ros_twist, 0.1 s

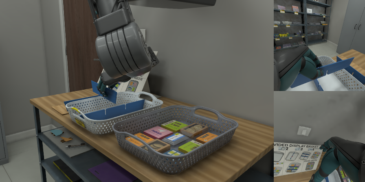R 542 -148 463, 9 2 -100, -54 -84 -7, 96, tips 15 -12 123, 21 106 124, 4 106 125, -13 107 122. L 243 80 137, 61 -9 -78, -28 -96 -10, 0, tips 15 -39 124, 21 -54 125, 4 -52 124, -13 -49 121. Base. Camera -530 591 367, 73 -64 -25, -66 -75 0

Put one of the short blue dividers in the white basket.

right_twist: {linear: {x: 0.000, y: 0.000, z: 0.000}, angular: {x: 0.00, y: 0.00, z: 0.00}}
right_gripper: {position: 0.096}
right_thumb: {thumb_x: 0.000, thumb_y: 0.000, thumb_z: 0.000}
right_index: {index_x: 0.000, index_y: 0.000, index_z: 0.000}
right_middle: {middle_x: 0.000, middle_y: 0.000, middle_z: 0.000}
right_ring: {ring_x: 0.000, ring_y: 0.000, ring_z: 0.000}
left_twist: {linear: {x: -0.079, y: 0.005, z: -0.080}, angular: {x: -0.01, y: -0.05, z: 0.52}}
left_gripper: {position: 0.000}
left_thumb: {thumb_x: 0.000, thumb_y: 0.000, thumb_z: 0.000}
left_index: {index_x: 0.000, index_y: 0.000, index_z: 0.000}
left_middle: {middle_x: 0.000, middle_y: 0.000, middle_z: 0.000}
left_ring: {ring_x: 0.000, ring_y: 0.000, ring_z: 0.000}
cmd_vel: {linear: {x: 0.000, y: 0.000}, angular: {z: 0.00}}
